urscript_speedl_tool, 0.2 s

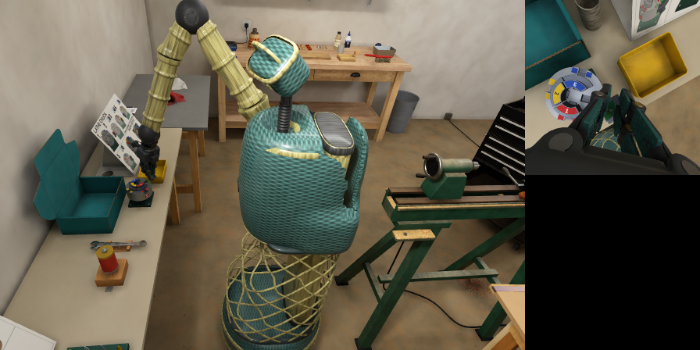R -469 920 1202, -21 96 17, 62 0 78, 16. Base. Camera 1054, 4 61 80, 100 -6 0

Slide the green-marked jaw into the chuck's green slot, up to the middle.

speedl(in_tool([-0.006, -0.017, 0.020, 0.00, 0.00, 0.00]), a=5)
rq_move(255)
set_base([0.000, 0.000, 0.00])
